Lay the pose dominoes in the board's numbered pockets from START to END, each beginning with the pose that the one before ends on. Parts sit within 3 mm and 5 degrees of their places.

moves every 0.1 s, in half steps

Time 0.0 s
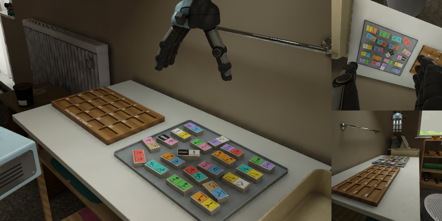C526 R523565456501600501415500553152t500408676i530590678m500590678r470590678e447438390

hold
R500500500500502500500t500503500i500497500m500497500r500497500
R500502502500506500500t500507500i500493500m500493500r500493500
R500506506500512500500t500510500i500490500m500490500r500490500
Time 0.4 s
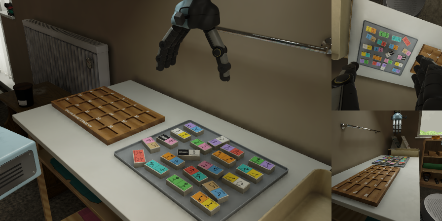C526 R523566457501600501417500556149t500413677i530585679m500585679r470585679e447438390

R500512510500516500500t500510499i500490499m500490499r500490499
R499518512500522500500t500509499i500490499m500490499r500490499
R499524514500528502500t500508500i500490500m500490500r500490500
R501532516500532502500t500507500i500490500m500489500r500489500
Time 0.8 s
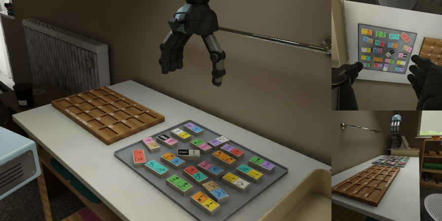C526 R522570459500600500429500570125t500423676i530572678m500572678r470572678e450439392

R501538518502532500500t500507500i500489500m500489500r500489500
R499544518502534500500t500507500i500488500m500489500r500489500
R497550518500536500500t500507499i500488500m500489500r500489500
R499558520500536500500t500508499i500488500m500489500r500489500
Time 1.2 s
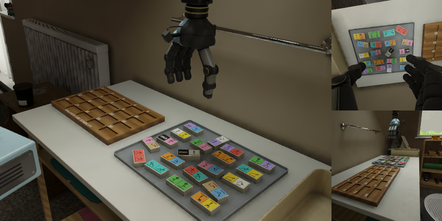C526 R522580463500600501450499586104t500431676i530558678m500558678r470558678e454442397

R499562520502536500500t500509499i500489500m500488500r500488500
R499564518502534500500t500509500i500489500m500488500r500488500
R499568516502534500500t500510500i500489500m500488500r500488500
R499574516502532500500t500511500i500488500m500488500r500488500
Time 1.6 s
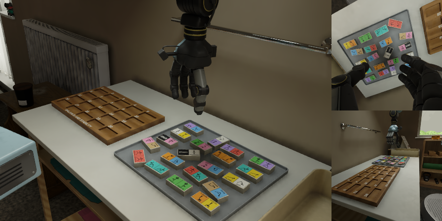C526 R523595468499600502474498596080t500441676i530545678m500544678r470544678e461447405

R499574514502528500500t500511500i500488500m500488500r500488500
R499574512500526500500t500510500i500488500m500488500r500488500
R499574512500524500500t500511500i500495500m500495500r500495500
R499572512502520498500t500511500i500495500m500495500r500495500
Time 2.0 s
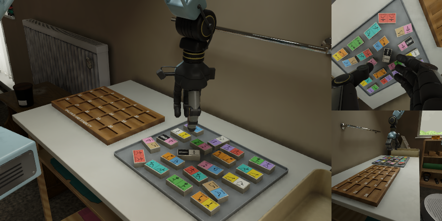C526 R522611470499600503493497600056t500453676i530533678m500533678r470533678e468455413

R500568508502516498500t500512500
R498564508500514500500t500512500m500498500r500498500
R500560506500512500500t500503500i500497500m500497500r500497500
R500550504502508498500t500512497i500493498m500493498r500493498
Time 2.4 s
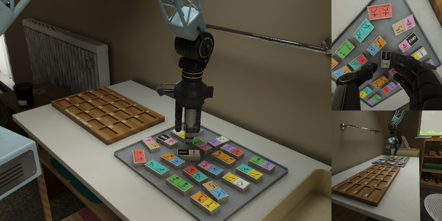C526 R522625472500600503503497600043t500463676i530530678m500530678r470530678e474462420

R500538502502504498500t500502500i500501500m500501500r500501500
R500528502500502500500t500503500i500499500m500501500r500501500
R500522502500502500500i500503501m500504501r500504501
R500514500
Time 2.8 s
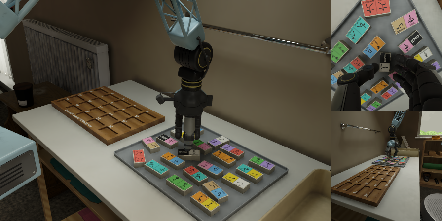C526 R522631472500600503505497600040t500467675i530529678m500530678r470530678e476466423

R500506498
Ri500501500
R500500500
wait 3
R500502498
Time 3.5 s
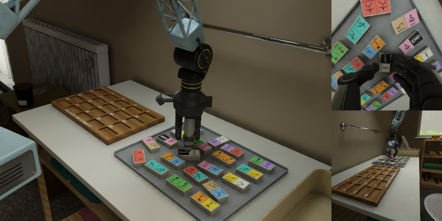C526 R522631472500600504505496600040t500467675i530530678m500531678r470531678e477466424

R502504494500502498500
R504506490
R502506490
R502506490500502500500
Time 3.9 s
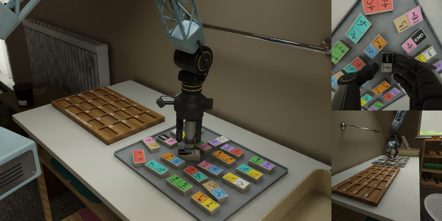C526 R523633470501600504506496600040t500467675i530530678m500531678r470531678e477467423

R502508494
R502510496
R500510498
R500510498
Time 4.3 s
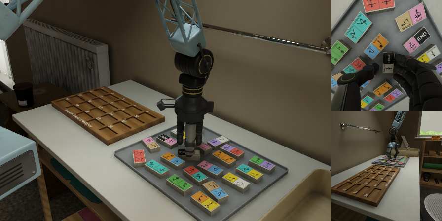C526 R523635470501600504506496600040t500467675i530530678m500531678r470531678e478468424

R500512498
R500512498
R500510498
R500508500
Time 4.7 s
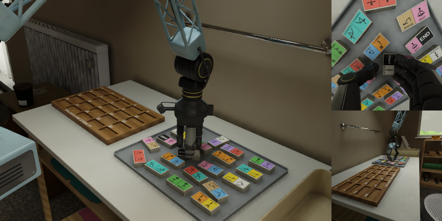C526 R524637469501600504506496600040t500467675i530530678m500531678r470531678e479469424

R500508500498500498500
R500508502
R500504506
R502502508504500500500
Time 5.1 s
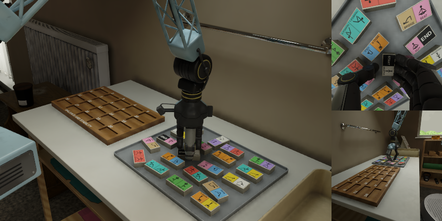C526 R524639470502600503506497600040t500467675i530530678m500531678r470531678e479470426

R502502510506500500500
R502502510506500500500
R500500510
R500500508502500500500
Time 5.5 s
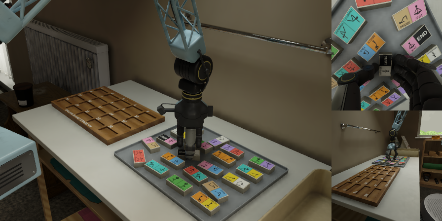C526 R524639472502600506506493600040t500467675i530530678m500531678r470531678e481471425

R500500502500500500500
R500502494498500500500
R498502490496500500500
R498502490496500500500
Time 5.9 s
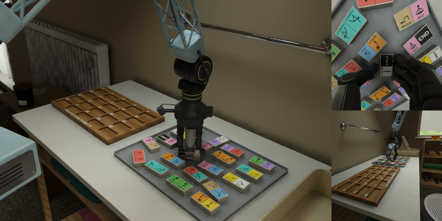C526 R524639471502600505506495600040t500467675i530530678m500531678r470531678e480471425

R500504496
R500506502
R500508504
R500508504
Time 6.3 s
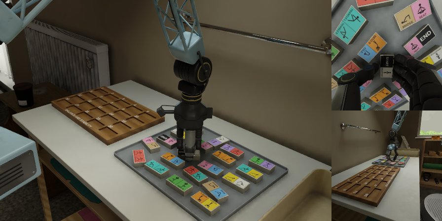C526 R524641471502600504506496600040t500467675i530530678m500531678r470531678e481472427

hold
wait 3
Rt500502500i500497500m500497500r500497500
Rt500504500i500495500m500495500r500495500
hold
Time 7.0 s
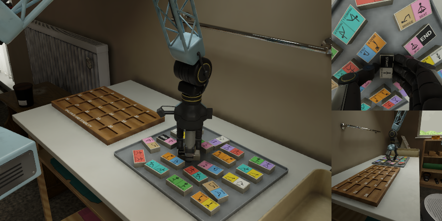C526 R524641471502600504506496600037t500469675i530528678m500528678r470528678e481472427

Rt500504500i500497500m500496500r500496500
Rt500502500i500499500m500499500r500499500
Rt500510497i500496498m500496498r500496498
Rt500516494i500492497m500492497r500492497
Rt500518493i500491497m500491497r500491497
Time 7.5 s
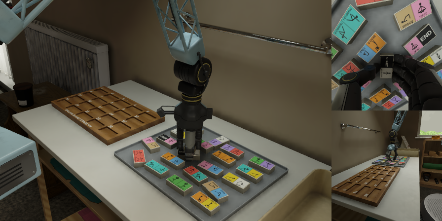C526 R524641471502600504506496600031t500472675i530526677m500526677r470526677e481472427

R500488500t500518494i500490498m500491498r500490498
R500468500
R498454504
R494452510500502500500m500490497
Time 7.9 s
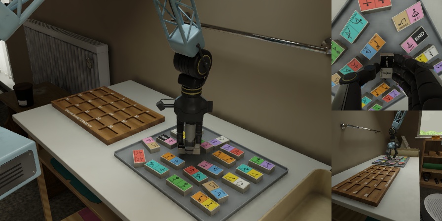C526 R523634472502600504506495600031t500472675i530525678m500526678r470526678e478468425

R479458529500506500500
R457466556502510500500
R438474579502514498500
R427484595502516498500
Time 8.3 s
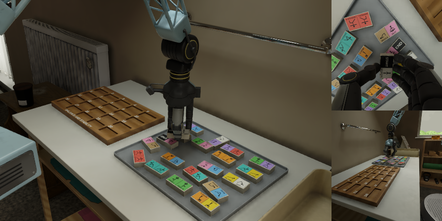C526 R514627485503600506515494599031t500472675i530525678m500526678r470526678e469464429

R421490604502518498500
R419496608502518498500
R419498606502518498500
R419500606504518496500
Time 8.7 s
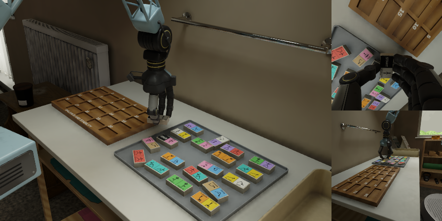C526 R496626508505600507528492596031t500472675i530525678m500526678r470526678e456464444

R419500606504518496500
R417502606502518496500
R419500608502520496500
R421500608504520496500
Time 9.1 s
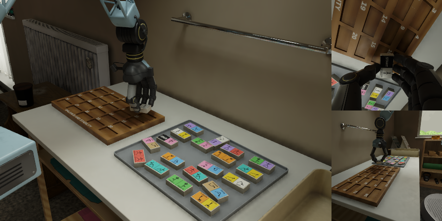C526 R481626529508599508540490591031t500472675i530525678m500526678r470526678e439469459

R421500604504518496500
R421500606504518496500
R419500606502518496500
R419500606502518496500
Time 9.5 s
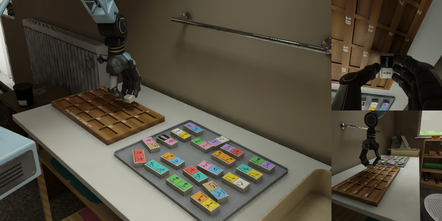C526 R461626555512599508553487584031t500472675i530525678m500526678r470526678e423476471

R419502608504518496500
R419504608504518496500
R421506606502518496500
R419508606502518496500
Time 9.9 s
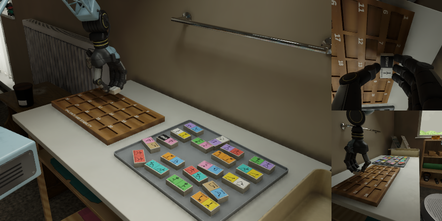C526 R444627578515599507564485575031t500472675i530525678m500526678r470526678e408489482

R425510598504516496500
R436510585504514496500
R455508562502512496500
R472506539
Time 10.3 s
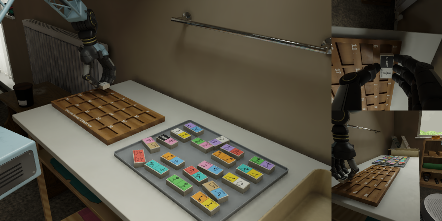C526 R431629594519598506571482568031t500472675i530525678m500526678r470526678e398504490

R487504519502502500500
R496502508
hold
R500500500
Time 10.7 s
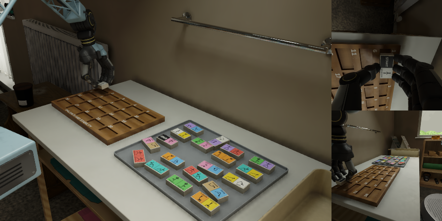C526 R430630596518598507571482568031t500472675i530525678m500526678r470526678e397507491

hold
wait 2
R500502500500502500500
R500506500
R500510502
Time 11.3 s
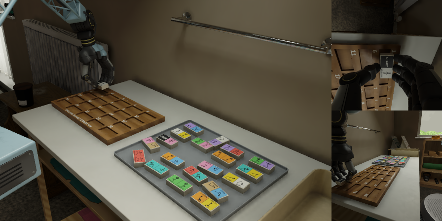C526 R430631596519598507572482567031t500472675i530525678m500526678r470526678e397508492

R502512502
R502512500
R500510500
R500510500502500500500
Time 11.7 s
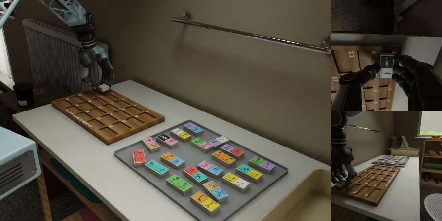C526 R430633597518598507572482567031t500472675i530525678m500526678r470526678e397510492

R500510502
R500510500
R500510500
R496506500
